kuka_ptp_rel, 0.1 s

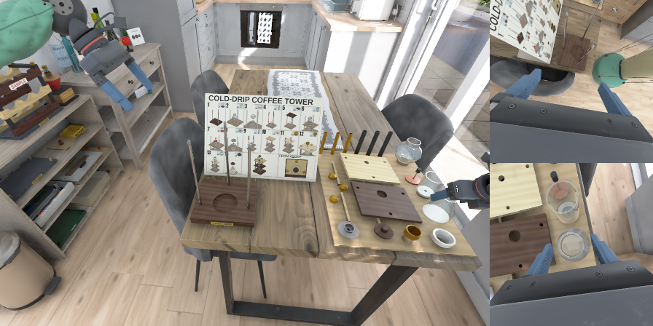R joints 109 104 -124 121 59 -54 38, 560 -664 89, 49 -9 -87, -19 -98 0, 72. L joints 90 55 -75 105 118 -83 -49, 737 203 379, -10 -52 -85, -98 19 1, 110. Torso joints 640. Base. Camera 143 -10 647, 75 -7 -66, -9 -100 0

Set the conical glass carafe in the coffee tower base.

R: PTP_REL {A1 -0.01, A2 -0.11, A3 -0.05, A4 -0.06, A5 0.06, A6 0.03, A7 0.08}
R: GRIP(40.0)
